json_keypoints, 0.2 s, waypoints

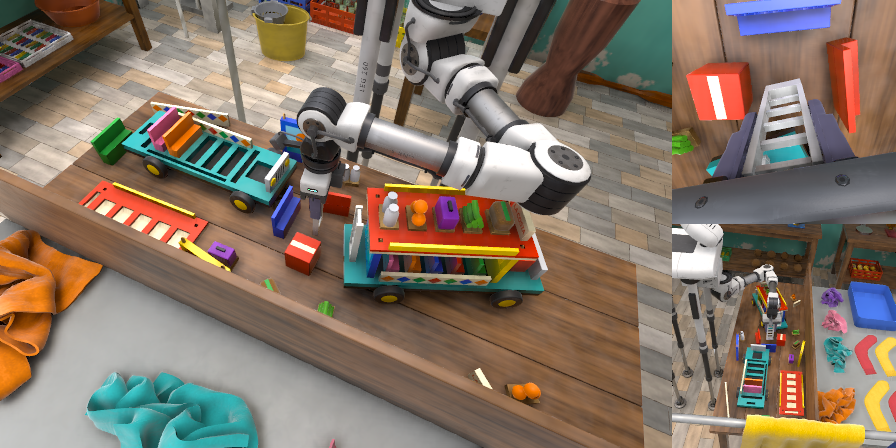R 551 -126 117, 0 0 -100, -99 -12 0, 45. Base. Camera 994 21 721, -55 -13 -82, -32 94 6
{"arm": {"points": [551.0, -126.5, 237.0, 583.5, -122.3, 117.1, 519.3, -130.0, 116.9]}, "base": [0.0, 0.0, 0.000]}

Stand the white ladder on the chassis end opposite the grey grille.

{"arm": {"points": [544.8, -154.6, 278.0, 572.2, -151.3, 158.1, 517.9, -157.3, 158.0]}}
